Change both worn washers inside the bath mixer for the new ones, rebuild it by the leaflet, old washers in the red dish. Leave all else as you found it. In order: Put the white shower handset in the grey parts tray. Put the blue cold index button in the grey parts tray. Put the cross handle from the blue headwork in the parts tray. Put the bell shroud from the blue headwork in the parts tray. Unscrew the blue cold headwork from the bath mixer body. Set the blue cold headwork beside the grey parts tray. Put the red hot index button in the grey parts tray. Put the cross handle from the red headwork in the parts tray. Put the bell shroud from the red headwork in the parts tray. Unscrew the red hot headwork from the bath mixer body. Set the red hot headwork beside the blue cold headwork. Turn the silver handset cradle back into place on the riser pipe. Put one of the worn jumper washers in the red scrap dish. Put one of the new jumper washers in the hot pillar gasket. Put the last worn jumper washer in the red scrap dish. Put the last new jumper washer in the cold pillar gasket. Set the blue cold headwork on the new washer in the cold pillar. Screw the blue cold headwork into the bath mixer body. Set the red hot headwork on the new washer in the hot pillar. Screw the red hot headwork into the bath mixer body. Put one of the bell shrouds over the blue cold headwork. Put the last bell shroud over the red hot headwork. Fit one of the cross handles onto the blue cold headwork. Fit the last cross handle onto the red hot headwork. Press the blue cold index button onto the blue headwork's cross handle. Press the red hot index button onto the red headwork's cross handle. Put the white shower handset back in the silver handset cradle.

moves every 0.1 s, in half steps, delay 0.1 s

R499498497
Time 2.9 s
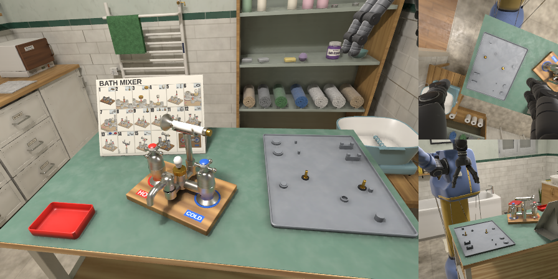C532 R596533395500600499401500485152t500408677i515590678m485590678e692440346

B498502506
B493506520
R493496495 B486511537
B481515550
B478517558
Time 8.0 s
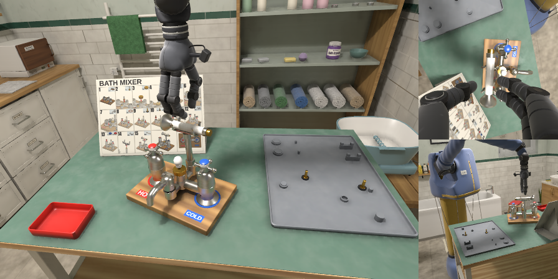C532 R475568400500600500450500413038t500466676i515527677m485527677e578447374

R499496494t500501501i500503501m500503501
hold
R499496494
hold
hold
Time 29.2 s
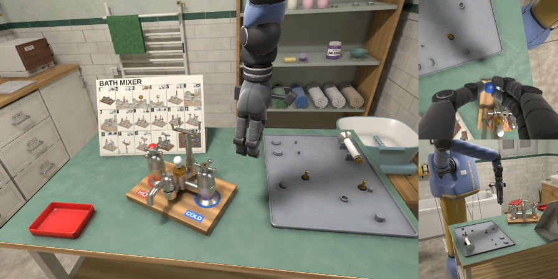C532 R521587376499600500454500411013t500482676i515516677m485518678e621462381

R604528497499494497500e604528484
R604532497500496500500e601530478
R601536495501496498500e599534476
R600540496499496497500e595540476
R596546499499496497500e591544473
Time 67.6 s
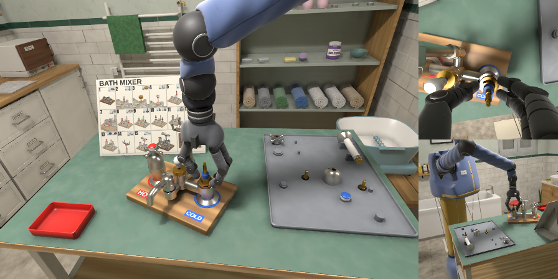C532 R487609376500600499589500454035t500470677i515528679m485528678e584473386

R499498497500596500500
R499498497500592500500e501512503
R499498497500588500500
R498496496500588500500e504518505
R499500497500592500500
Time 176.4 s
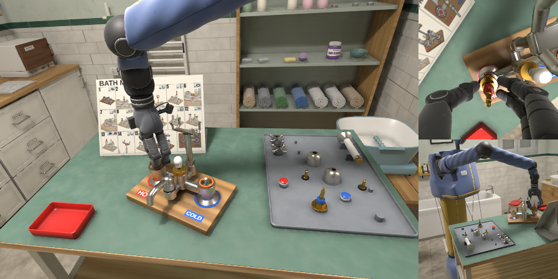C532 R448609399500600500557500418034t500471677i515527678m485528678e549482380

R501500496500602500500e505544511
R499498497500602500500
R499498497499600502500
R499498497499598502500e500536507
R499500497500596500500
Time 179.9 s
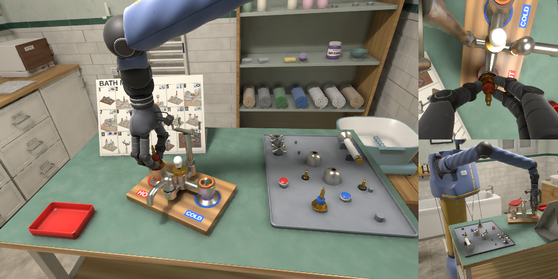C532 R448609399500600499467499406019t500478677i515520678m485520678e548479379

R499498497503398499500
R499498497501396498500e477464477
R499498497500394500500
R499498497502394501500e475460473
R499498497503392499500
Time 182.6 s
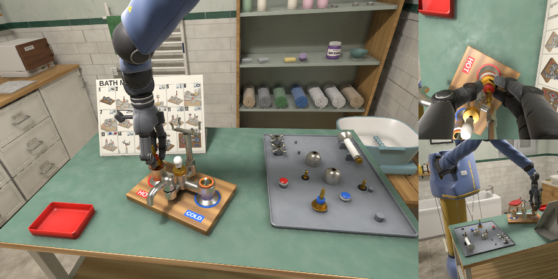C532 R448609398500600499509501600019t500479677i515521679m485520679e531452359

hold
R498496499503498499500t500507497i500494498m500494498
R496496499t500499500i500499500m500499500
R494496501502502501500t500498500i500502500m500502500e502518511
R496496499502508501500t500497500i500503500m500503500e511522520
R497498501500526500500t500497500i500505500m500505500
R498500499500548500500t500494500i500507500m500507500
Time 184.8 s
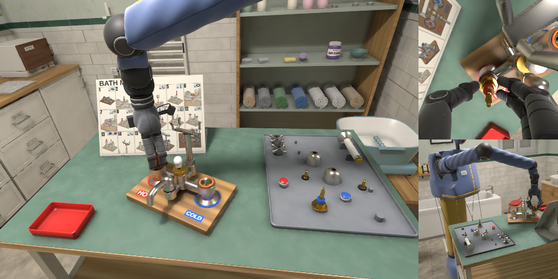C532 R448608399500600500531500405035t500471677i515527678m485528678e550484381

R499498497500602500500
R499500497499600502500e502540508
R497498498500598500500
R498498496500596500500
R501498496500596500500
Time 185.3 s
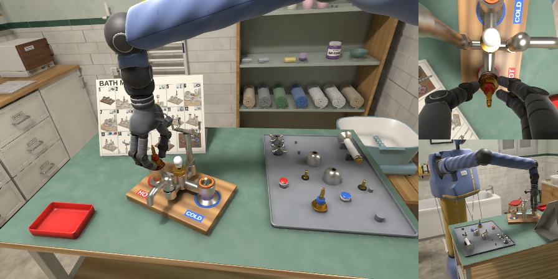C532 R448608399500600500440500420035t500471677i515527678m485528678e552493384

R501498498500596500500e499534504
R499498497499596502500
R499498497500598500500
R499500497500598500500e494530501
R498498496500594500500
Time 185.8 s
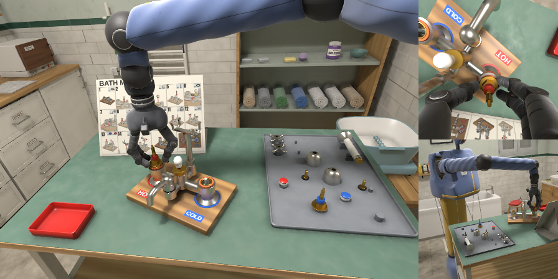C532 R448608399500600500400500499035t500471677i515527678m485528678e554503385

R498498496500578500500e494504498
R498496496500556500500e493476495
R498496496502532501500e493472495
R499498497
hold
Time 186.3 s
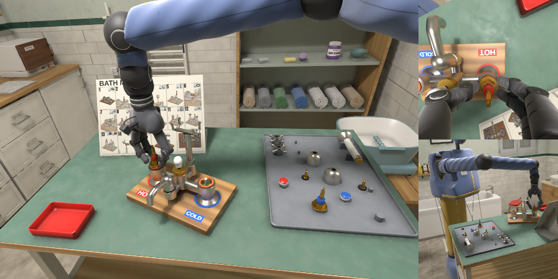C532 R448609398500600500419500558035t500471677i515527678m485528678e553501385

hold
Rt500503500i500498500m500498500
Rt500511500i500490500m500490500
Rt500509500i500489500m500489500
Rt500502499i500498500m500497500
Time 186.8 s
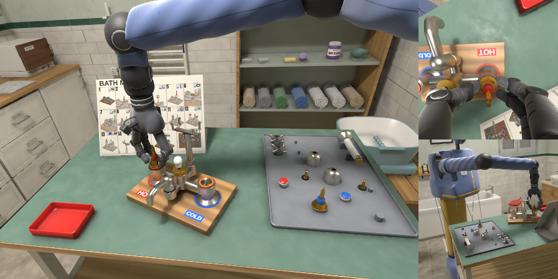C532 R448609399500600500419500559032t500472677i515526678m485527678e554500385

Rt500505497i500500499m500501499
Rt500510497i500495498m500496498
Rt500511498i500494499
R499498497500484500500t500510498i500494499m500495499e492478494
R498500499500464500500t500510497i500494498m500494498
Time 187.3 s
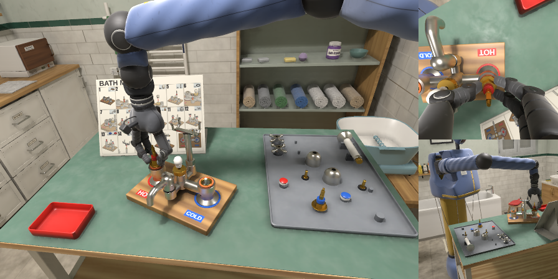C532 R448608398500600500419500559021t500477677i515521678m485521678e554500385

R498500499501440498500t500510497i500493498m500493498
R498500499500416500500t500511497i500492498m500492498
R498500499500404500500
R499500497501402498500t500513495i500491497m500491497e491472492
R499500497503400499500
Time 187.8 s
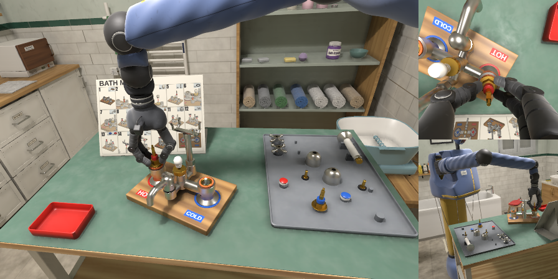C532 R448608399500600499401500511020t500478677i515520678m485520678e552493383

R498500496500398500500t500514495i500489496m500490496e486466488
R499500497501396498500
R498498496503396499500t500514495i500488496m500489496
R498498496501398498500
R499498497501398498500e481464482
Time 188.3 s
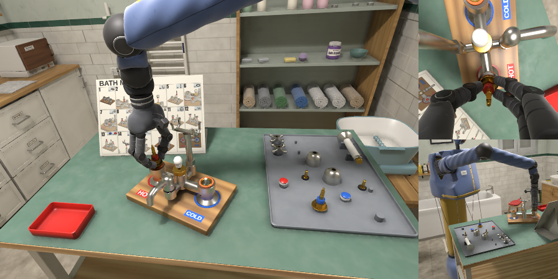C532 R448608399500600500442500419019t500479677i515521678m485520678e550482380

R499498497500398500500
R499498497502398501500
R499498497502398501500e479460478
R499498497503396499500
R499498497503392499500
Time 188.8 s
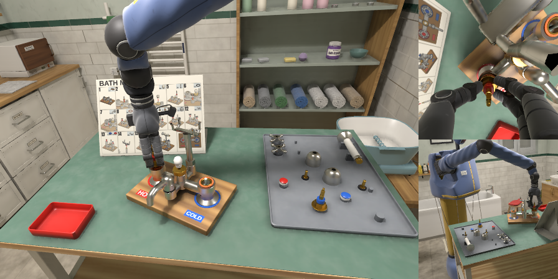C532 R448608399500600500525500403019t500479677i515521678m485520678e545471375

R499498497501392498500
R498498499501394498500
R498496499502394501500e470466469
R498496499502392501500
R498496499503392499500
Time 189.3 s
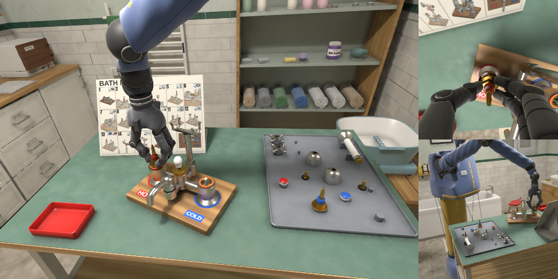C532 R448608398500600500598500479019t500479677i515521678m485520678e538460367

R498496499503394499500
R498496499500398500500
R499496502500404500500e481492485
R499496502503406499500e494504498
R497496501503408499500e498508503
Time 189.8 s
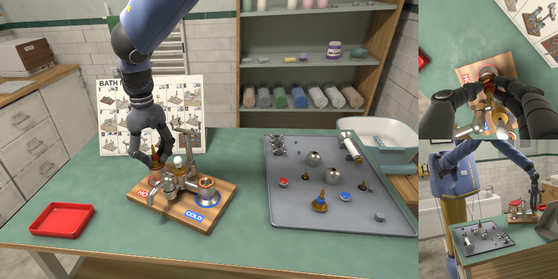C532 R448608398500600499572500570019t500479677i515521678m485520678e531452359

R497496501500416500500e498508503
R497496501500436500500e496508502
R497496501503460499500e496508502
R497496501503482499500
hold
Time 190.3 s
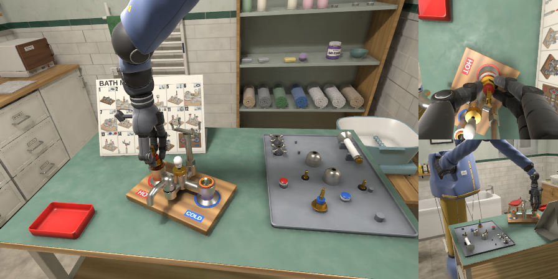C532 R448608398500600500513500599019t500479677i515520678m485520678e531452359

hold
R499498497500500500500
hold
hold
hold
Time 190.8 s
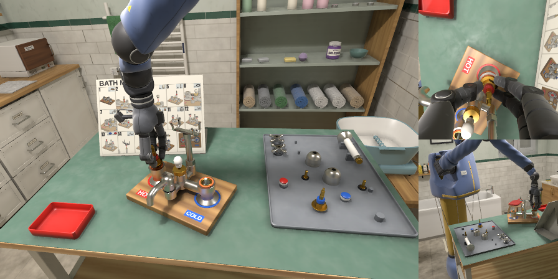C532 R448608398500600499510501600019t500479677i515521678m485520678e531452359

R498498499502498501500t500512495i500489496m500490496
R496496499t500506498i500495498m500496498e502516511
R494496501t500499500i500501500m500501500e506522516
R496498502500506500500t500498500i500502500m500502500e509524518
R497498501502524501500t500497500i500504500m500504500e520536531
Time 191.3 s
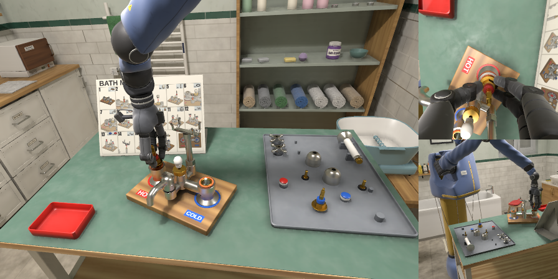C532 R448608398500600499509501600020t500478677i515520678m485520678e533453360

R496498499502544501500t500497500i500505500m500505500e535556548
R498500499500566500500t500495500i500506500m500506500e548584565
R501500498500584500500t500495500e550602569
R502500497500592500500e535588551
R499498497500594500500t500499500
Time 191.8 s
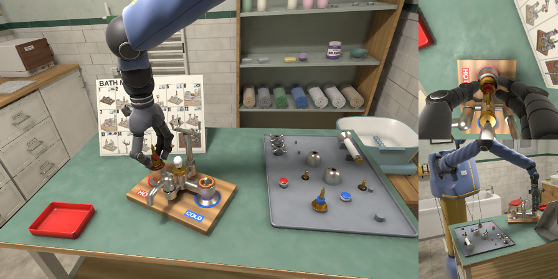C532 R448608399499600500561501579034t500471677i515527678m485527678e544469374

R497498493500594500500
R499498494500592500500
R499498497498588499500
R500498500498584499500e495532507
R499500497500584500500e495522504
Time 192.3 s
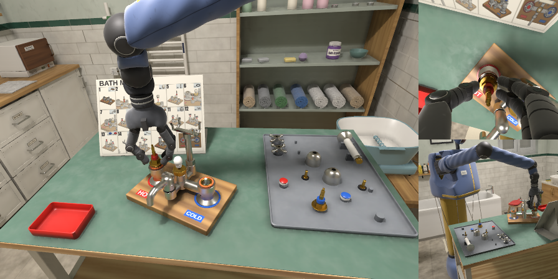C532 R448608398500600500600500505035t500471677i515528678m485527678e550481380

R499498497500588500500
R499498497500576500500
R499498497500554500500
R499498497500530500500
hold
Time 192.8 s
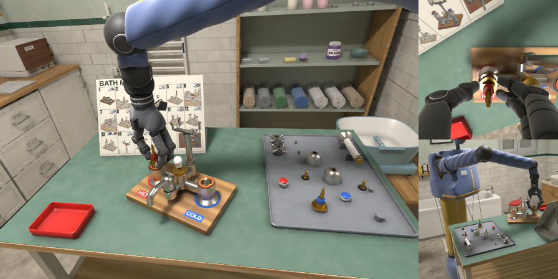C532 R448608399500600500582500443035t500471677i515528678m485527678e551487382

hold
R498496496
hold
hold
Rt500506500i500494500m500494500
Rt500512500i500488500m500488500
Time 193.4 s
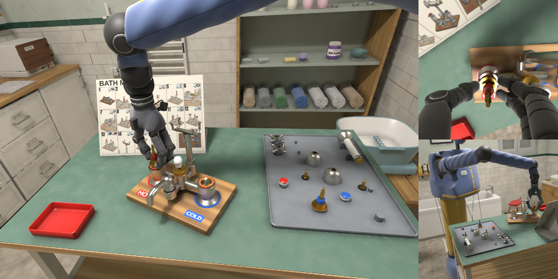C532 R448608398500600500581500441034t500471677i515528678m485527678e551488382

Rt500509500i500492500m500492500
Rt500502498i500500499m500500499
R499500497501494498500t500507497i500495498m500495498
R499500497501478498500t500509497i500494498m500494498
R499498497500456500500t500510498i500493499m500493499
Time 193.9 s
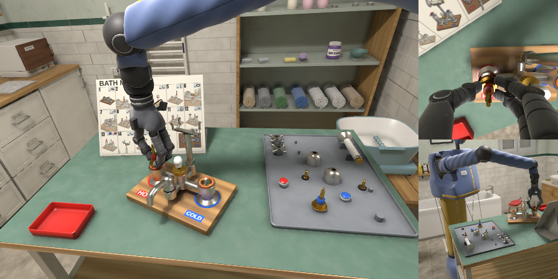C532 R448608399500600500583500445021t500478676i515521678m485521678e551487382

R499498497500426500500t500510497i500493498
R499498497500406500500i500492498m500492498e483468486
R499500497501398498500t500511496
R499500497503396499500t500512496i500491497m500491497
R499498497502396501500
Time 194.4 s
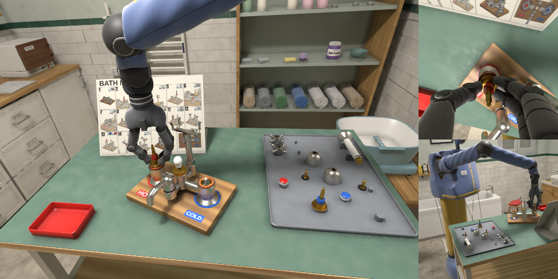C532 R447608398500600500598500519020t500478677i515520678m485520678e548479379

R499498497500400500500t500513495i500490496m500490496
R498498499500420500500
R498498499500444500500t500514495i500489496m500488496
R499490497502470501500
R499478497
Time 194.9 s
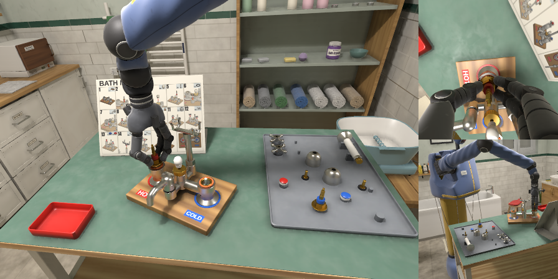C532 R448608398500600500560500580019t500479676i515520678m485520678e545471375

R499452497e501474491
R501430491e505458486
R506410477500500500500
R515402461
R524410444498498499500
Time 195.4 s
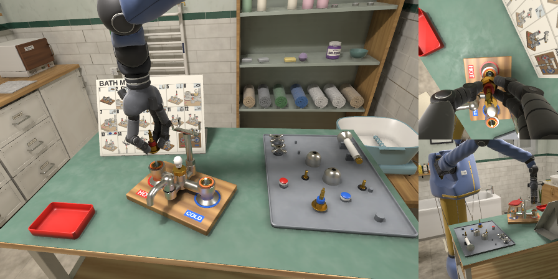C532 R449592396499600500559500581019t500479676i515520678m485521678e548460372

R535424429
R548442421498498499500
R555458417
R564474418498498499500
R573486419498496499500
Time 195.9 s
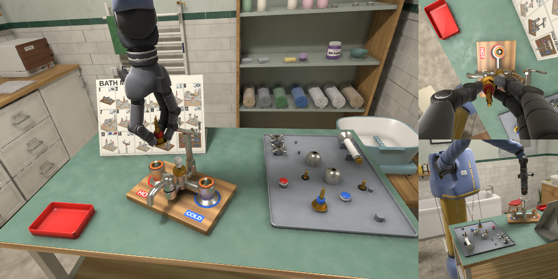C532 R461575376499600501557500582019t500479676i515520678m485521678e563445369

R581500425e561486506
R586510433499498497500
R590520443498498499500
R594528453497496498500
R596536464
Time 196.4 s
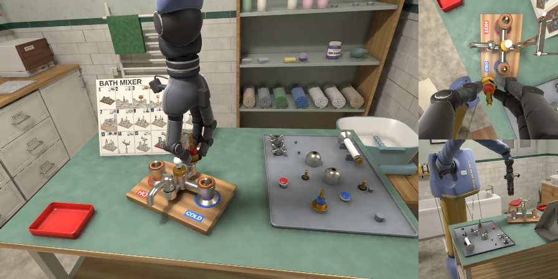C532 R485578359499600501555500584019t500479676i515520678m485521678e581441371

R597542472498498499500e569522516
R596546481498498499500e572524516
R595548490498496499500e573530517
R592552501e572538519
R590556507501498498500e572542519
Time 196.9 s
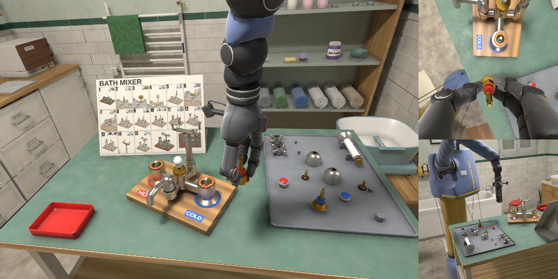C532 R511590354499600500552501585019t500479676i515520678m485521678e601446375

R587560512501498498500e581564524
R583564517e590588528
R580568521501498498500e593602528
R573572524e589606523
R560574522501498498500
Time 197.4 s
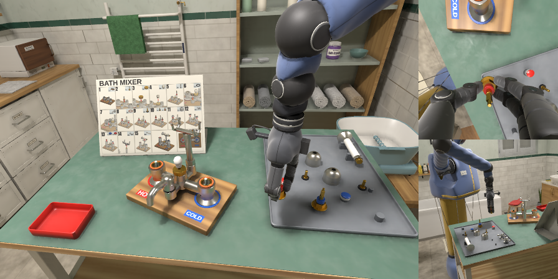C532 R534609359499600500550500586019t500479676i515520678m485521678e623465382

R547572520
R530558513e533566508
R515542506e533568508
R504526501i500488495m500487495e523550506
R501516498e508526503
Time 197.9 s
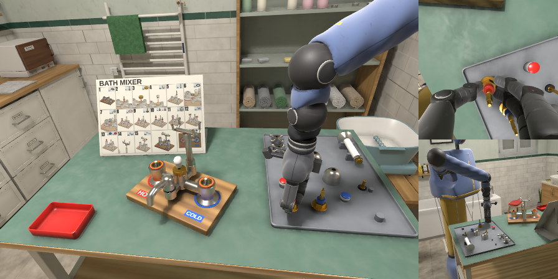C532 R543624364500600500550500587019t500479676i515520678m485521678e636486385

hold
hold
hold
hold
hold
R498500499
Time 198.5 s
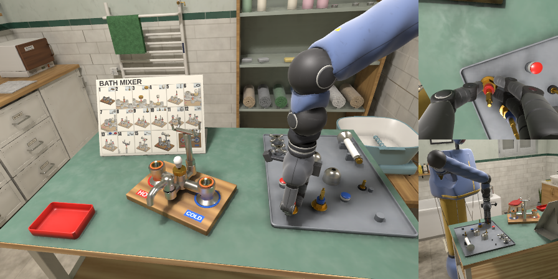C532 R544627364500600500550500587019t500479676i515520678m485521678e636488385

R498504499
R499504497
R498502496
R498502496
R499496497
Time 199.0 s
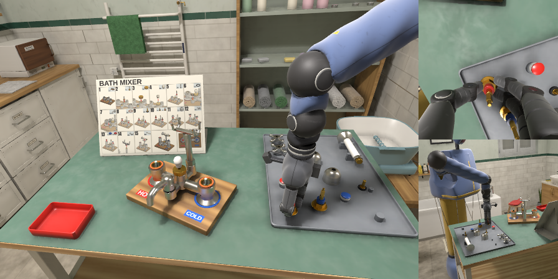C532 R544628364500600500550500587019t500479676i515520678m485521678e636489385

hold
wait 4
Rt500511496i500489496m500489496
Rt500505499i500496499m500495499
Rt500499500i500501500m500501500
Rt500498500i500502500m500502500
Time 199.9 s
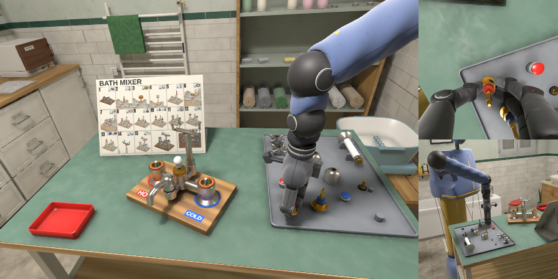C532 R544628364500600500550500587020t500479677i515521678m485521679e636489385

Rt500497500i500503500m500504500
Rt500496500i500505500m500505500
Rt500493500i500508500m500508500
Ri500506500m500505500
Ri500503500
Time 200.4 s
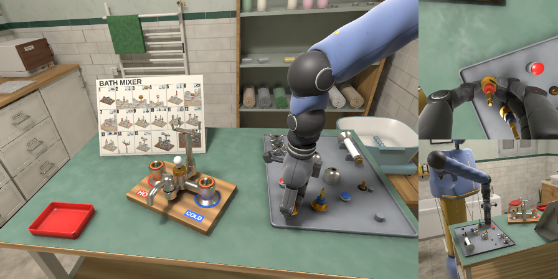C532 R544628364500600500550500587033t500472677i515527678m485527678e636489385

hold
hold
R498490496
R498478496
R499470497
R499470497
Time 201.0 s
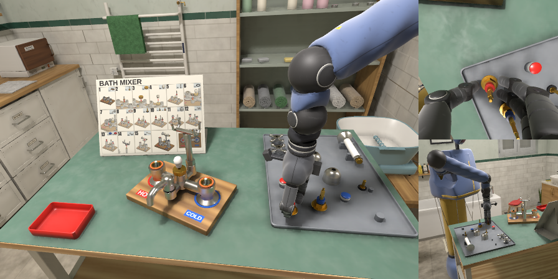C532 R544625364500600500550500587036t500470677i515529678m485529679e636488385

R498480499
hold
R499496497498500499500
hold
hold
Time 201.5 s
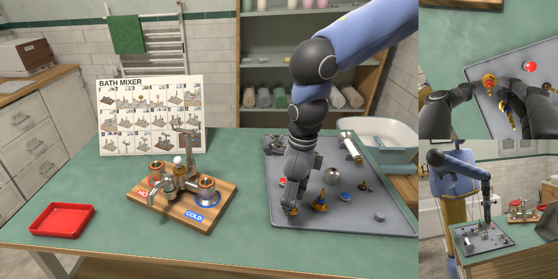C532 R544622364500600500550500587036t500470677i515529678m485529679e637486384

hold
Rt500494502i500506501m500506501
Rt500476506i500522504m500523504
Rt500454504i500545503m500545503
Rt500448498i500550499m500550499
Rt500463494i500535496m500534496
Ri500521495m500521495
